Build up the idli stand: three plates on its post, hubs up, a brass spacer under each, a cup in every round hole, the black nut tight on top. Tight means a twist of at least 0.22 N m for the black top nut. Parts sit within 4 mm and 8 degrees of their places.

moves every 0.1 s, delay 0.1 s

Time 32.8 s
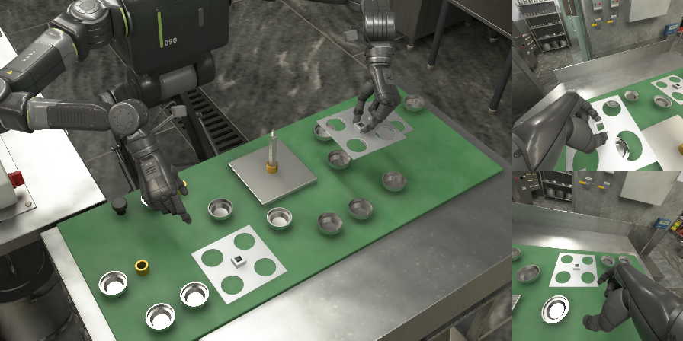C546 R461746459539592508518501402044t515507624i515587626m506543574r490541566l479539560e361707496 L560731512460588475447500585010t515471624i516436626m507455563r490457556l478459551e575711622

R462503459499501502500 L445481493
R462502459499501502500 L444480492500499500500
R462503460499500502500 L444483493
R462504460499500502500e494496504 L444486493
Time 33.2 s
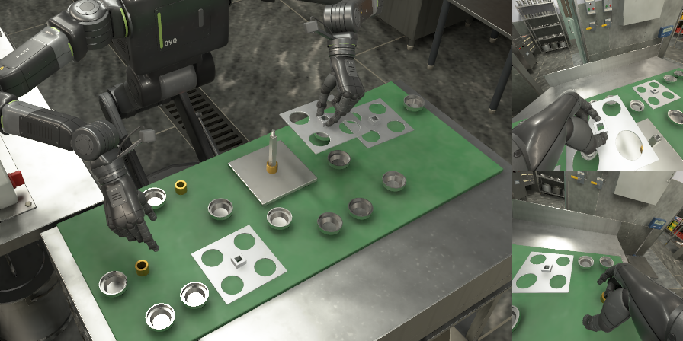C546 R446748443536593507517501402044t515507624i515587626m506543574r490541566l479539560e354707500 L538724509461588475446500584010t515471624i516436626m507455563r490457556l478459551e574707613

R464505460499500502500 L445489493
R468504464 L450495494500500501500
R472505471 L458502495
R481504480499501501500 L473508498e493500483
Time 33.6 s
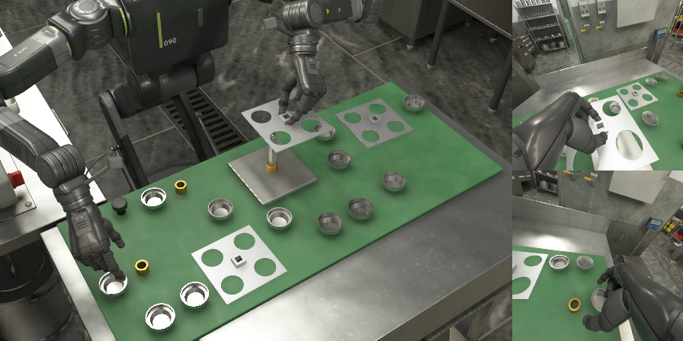C546 R432751427535594507518501402044t515507624i515587626m506543574r490541566l479539560e352706502 L516721506460588475446500584010t515471624i516436626m507455563r490457556l478459551e570704600

R489503488 L486509500
R496501496 L496506502
hold
hold
